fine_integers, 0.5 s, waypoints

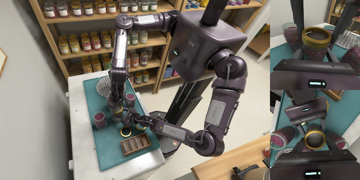R 497 4 987, 5 3 -100, 84 55 6, 73. L 495 6 925, 63 -69 -34, -74 -68 0, 75. Base. Camera 599 457 1729, -27 -58 -77, -93 35 7
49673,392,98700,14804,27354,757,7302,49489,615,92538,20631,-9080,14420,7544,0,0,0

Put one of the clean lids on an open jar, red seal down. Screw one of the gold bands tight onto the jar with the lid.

49606,393,98025,14927,27606,18,6440,49460,645,92571,20639,-9133,14436,6546,-2,3,-3
